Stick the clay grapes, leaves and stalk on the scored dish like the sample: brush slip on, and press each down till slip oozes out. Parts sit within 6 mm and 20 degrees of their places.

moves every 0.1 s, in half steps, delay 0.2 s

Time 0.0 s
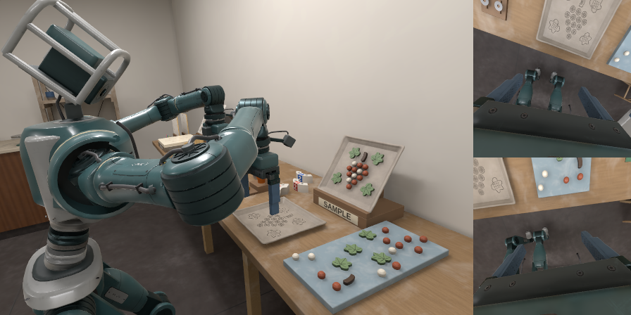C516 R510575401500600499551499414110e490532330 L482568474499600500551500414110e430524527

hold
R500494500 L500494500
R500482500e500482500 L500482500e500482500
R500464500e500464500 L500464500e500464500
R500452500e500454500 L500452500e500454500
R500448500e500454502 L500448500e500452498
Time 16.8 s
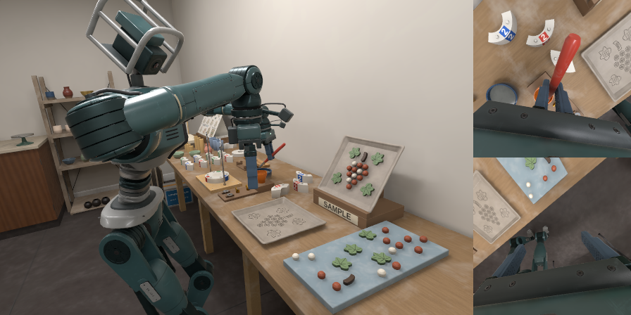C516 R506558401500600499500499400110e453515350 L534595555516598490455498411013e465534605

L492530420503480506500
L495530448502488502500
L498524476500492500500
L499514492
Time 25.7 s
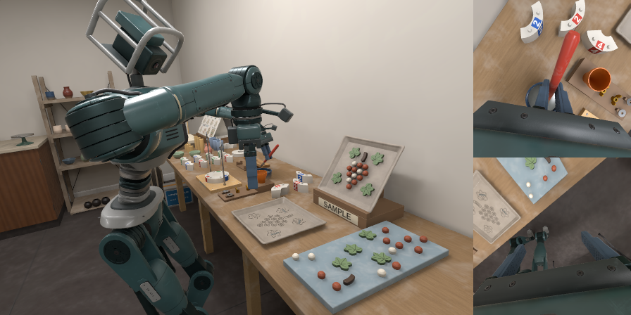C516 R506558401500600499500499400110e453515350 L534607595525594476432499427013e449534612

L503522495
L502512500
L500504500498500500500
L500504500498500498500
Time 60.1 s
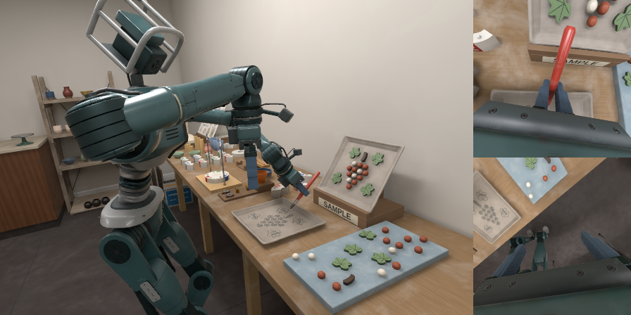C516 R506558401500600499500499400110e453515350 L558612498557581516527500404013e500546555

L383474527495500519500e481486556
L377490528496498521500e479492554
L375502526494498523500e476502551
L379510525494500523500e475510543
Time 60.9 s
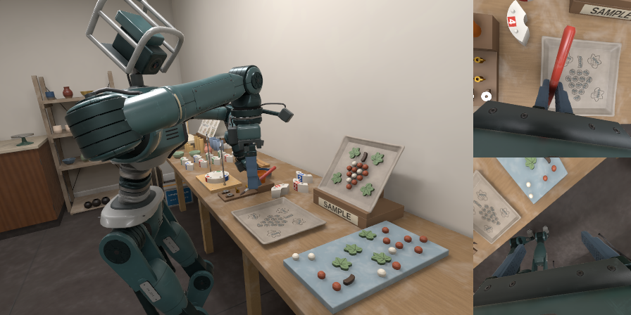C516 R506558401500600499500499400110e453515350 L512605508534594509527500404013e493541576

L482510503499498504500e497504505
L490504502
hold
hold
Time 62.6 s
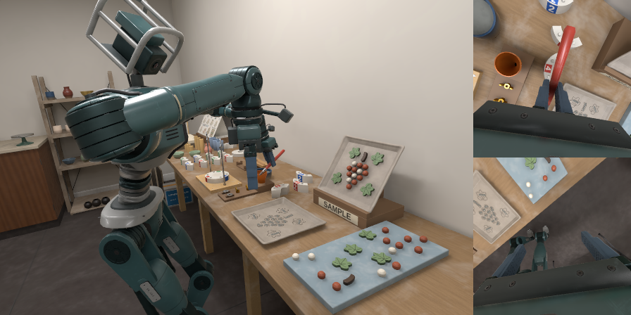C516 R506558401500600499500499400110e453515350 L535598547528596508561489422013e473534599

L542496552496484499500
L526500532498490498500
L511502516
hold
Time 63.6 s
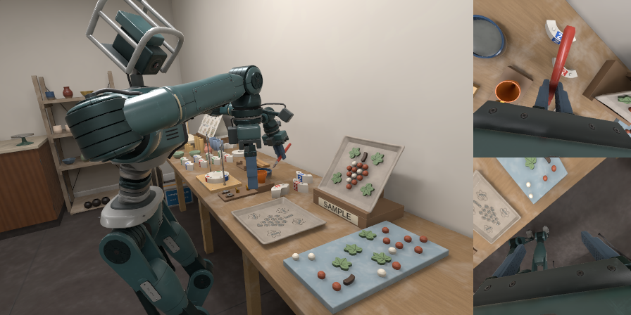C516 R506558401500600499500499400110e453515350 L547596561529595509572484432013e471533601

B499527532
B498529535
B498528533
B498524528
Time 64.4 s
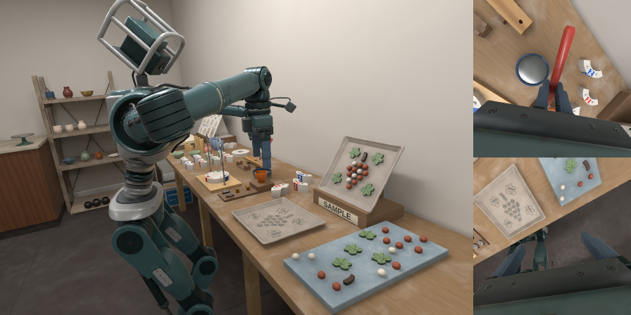C516 R515558434500600499515499401110e470515376 L531596599527595512581484444013e450533626

B502517522
B503525531
B503529536
B503530537
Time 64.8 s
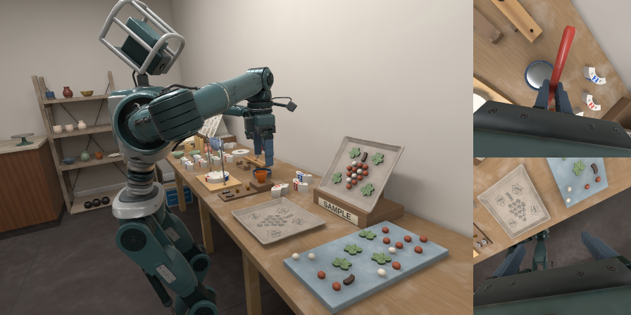C516 R517559441500600500519500402110e474515382 L527596606527595514584484447013e445533632

B502526533
B502520525
B501512514
hold
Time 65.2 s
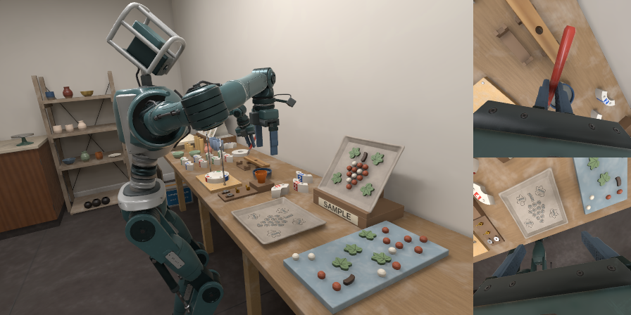C516 R521558466500600499529499404110e485515401 L514596631525595516589484456013e430533647

hold
hold
hold
hold
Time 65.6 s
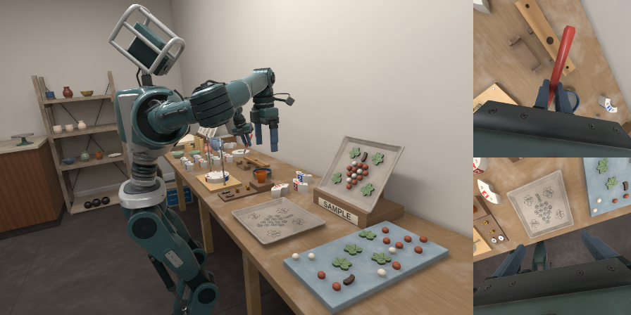C516 R522558471500600499531499405110e487515406 L510596636525595517590484459013e426533650

hold
hold
L496512513492486501500
L489526530480466503500
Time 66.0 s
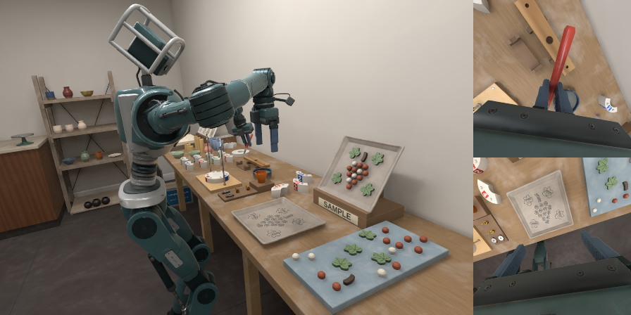C516 R522558471500600499531499405110e487515406 L510596636525595517590484459013e426533650

L480548546467442510500
L473564553460422513500
L471574546460418517500
L473574533467426518500
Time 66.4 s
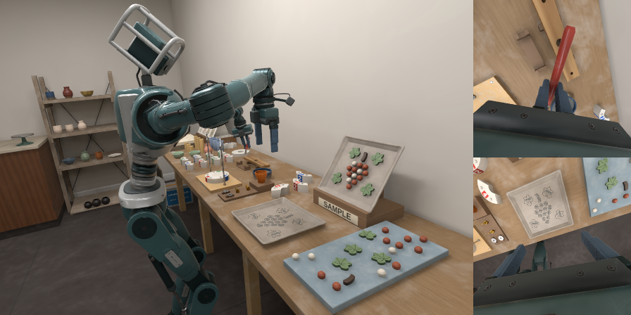C516 R522558471500600499531499405110e487515406 L508602642518598509597484484013e425536650

L483558517480450514500
L491538506491476508500
L496520501496492503500e506504497
L500510500e506498499
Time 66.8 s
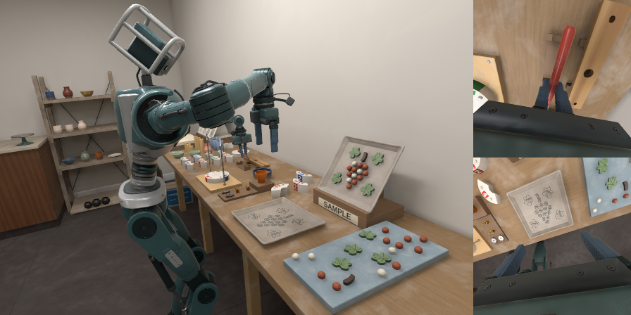C516 R522558471500600499531499405110e487515406 L502617649506599491593498537013e427542648

L500502500500498500500
L500500500
hold
hold
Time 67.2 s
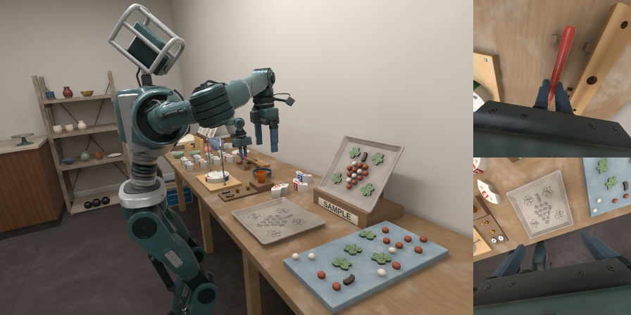C516 R522558471500600499531499405110e487515406 L502620649505599490591500541013e428542648

L500520500
L500538500
L498544500498500500500
L500536500
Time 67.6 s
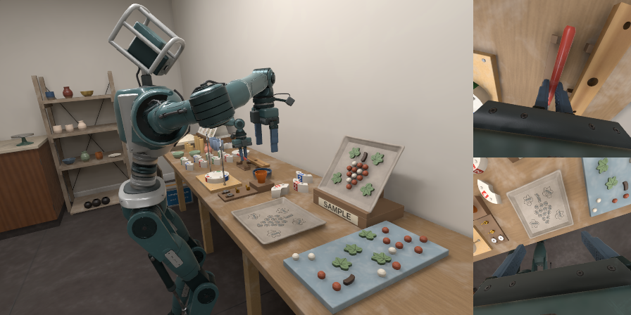C516 R522558471500600499531499405110e487515406 L502622649505599490591500542013e428543648

L500526500
L500518500
L500512500
L500506500
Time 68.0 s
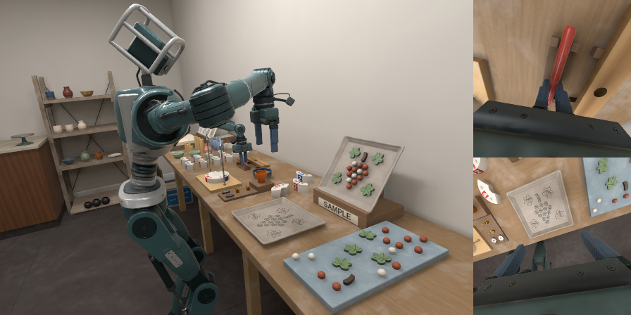C516 R522558471500600499531499405110e487515406 L502629650505599489591500542013e430547646

hold
L500506500500500500500
hold
hold
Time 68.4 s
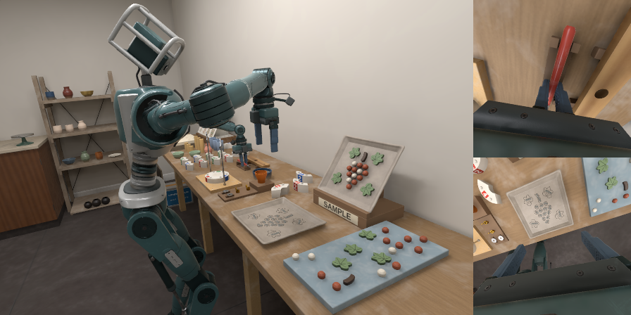C516 R522558471500600499531499405110e487515406 L502630649505599488591500541013e430547646

L500506500502500500517
hold
hold
hold
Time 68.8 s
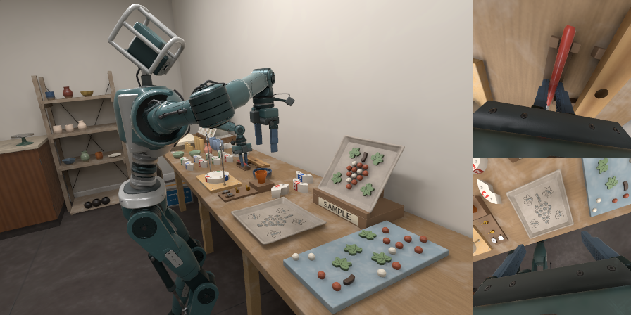C516 R522558471500600499531499405110e487515406 L502630649506599488591500541020e430547646

hold
hold
L500492500
L500478500
L500458502
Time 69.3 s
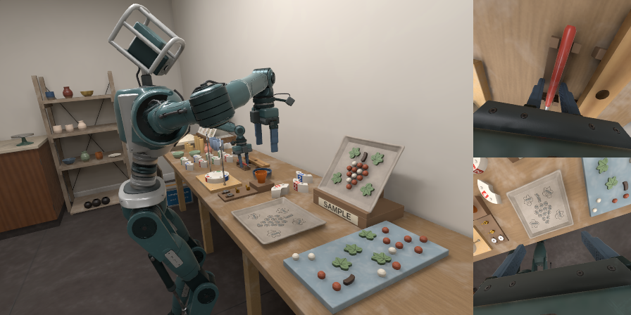C516 R522558471500600499531499405110e487515406 L502631649506599489591500541030e430548646

L500442502
L498438500
L500444498
L500458500e497478507
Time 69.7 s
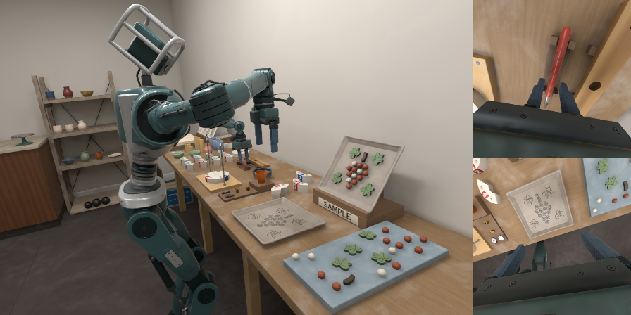C516 R522558471500600499531499405110e487515406 L502623650506599489591499541030e428544648

L500476500
L498490500
L500498500
hold
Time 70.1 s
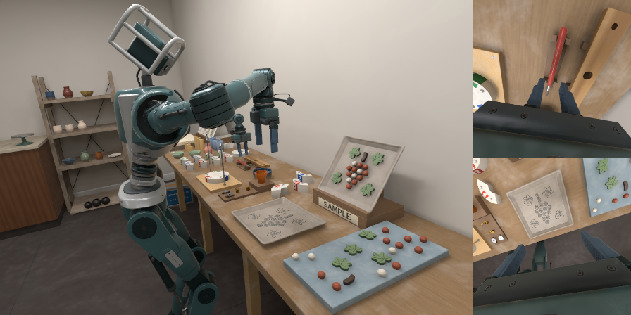C516 R522558471500600499531499405110e487515406 L502613650506599489591499541030e426540649

hold
hold
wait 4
L504486510500500502500
L508468521502498502500
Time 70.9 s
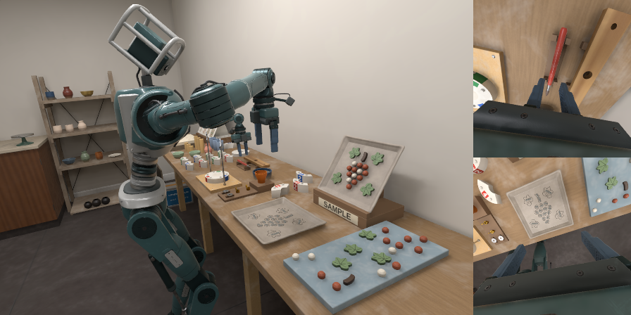C516 R522558471500600499531499405110e487515406 L502613650506599489591500541030e426540649

L519442537505496503500
L525424552507496505500
L533412561509496505500
L534412565509494505500
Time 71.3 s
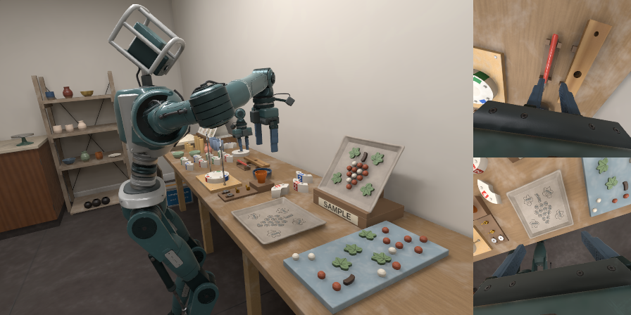C516 R522558471500600499531499405110e487515406 L505604656504600491590500543030e428538649

L531420560509494505500
L526434554509496503500
L519456539506498501500
L513474526504498501500
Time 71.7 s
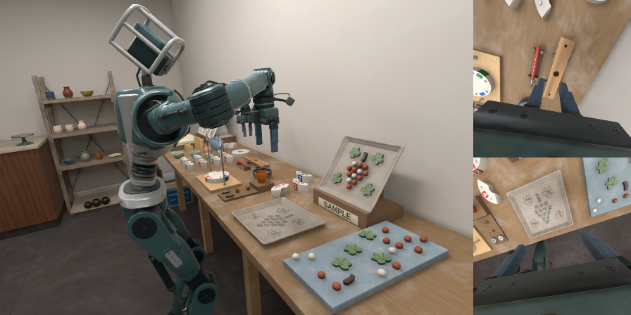C516 R522558471500600499531499405110e487515406 L511586669501600497589501547030e439531645

L506490513
hold
hold
hold
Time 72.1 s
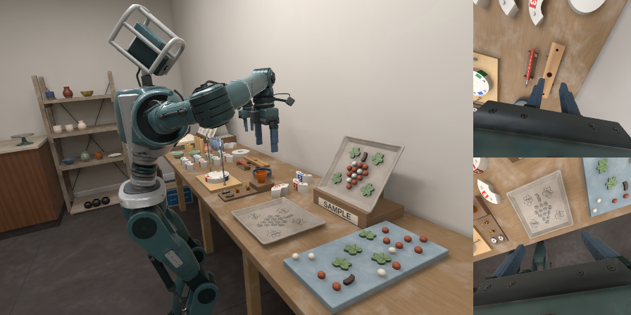C516 R522558471500600499531499405110e487515406 L514582673500600499588500548030e446528641

B500499500
B499497502
B498494504
B498491505
B497489507
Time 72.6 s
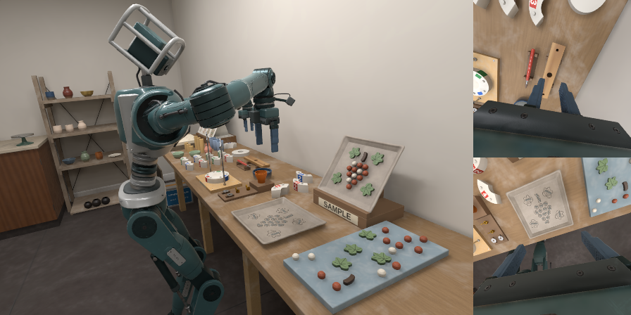C516 R522558471500600499532499405110e487515406 L513582673500600500588500548030e446528641

B497486509
B496483511
B495480513
B494478514
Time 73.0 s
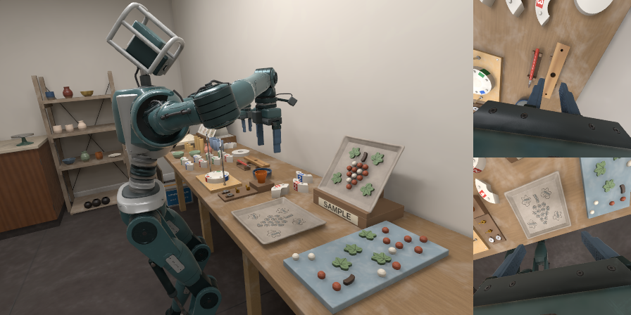C516 R523558468500600499534499406110e490515403 L510582670500600500587500550030e443528637

B494475516
B494473517
B493471519
B492469520
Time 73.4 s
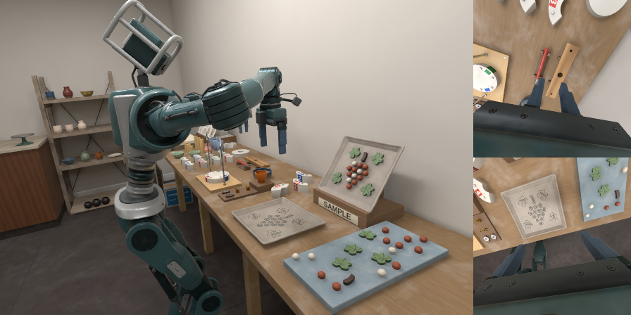C516 R526558463500600499538499408110e496515396 L504582664500600500584500554030e439528628

B492467521
B492465522
B492464523
B491462524
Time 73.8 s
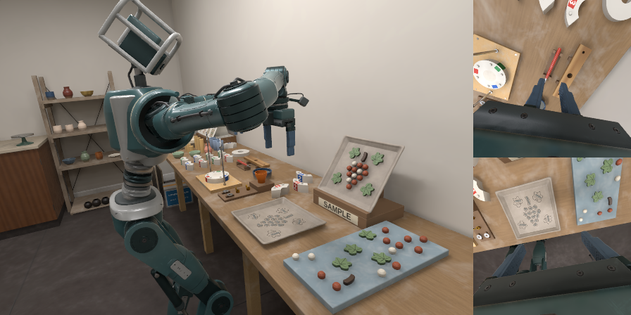C516 R531558456500600499544499410110e504515388 L496582655500600500581500559030e434528616

B491462524
B491461525
B491460526
B491460526
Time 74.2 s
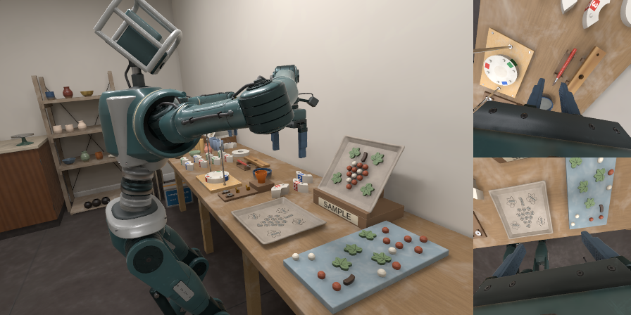C516 R537558448500600499550499413110e515515379 L488582645500600500577500564030e429528601

B490459526
B490459526
B491460525
B491461525
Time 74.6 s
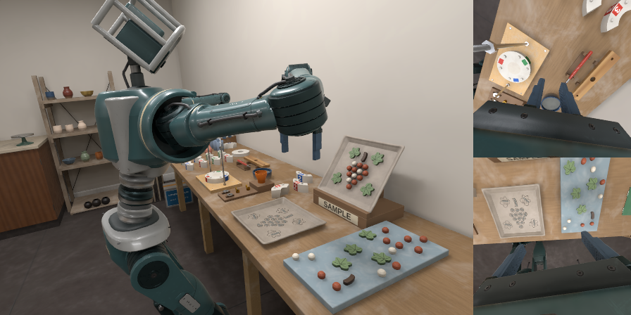C516 R544558440500600499557499418110e527515370 L480582632500600500571500570030e424528585

B491461525
B491462524
B491463523
B492465523
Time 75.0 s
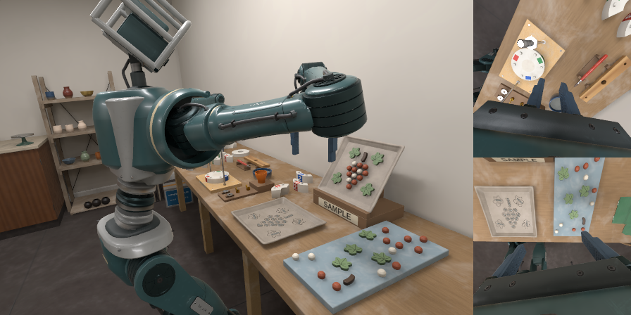C516 R551558433500600499563499422110e540515361 L473582620500600500566500575030e421528568

B492466522
B492468521
B493470519
B494472518
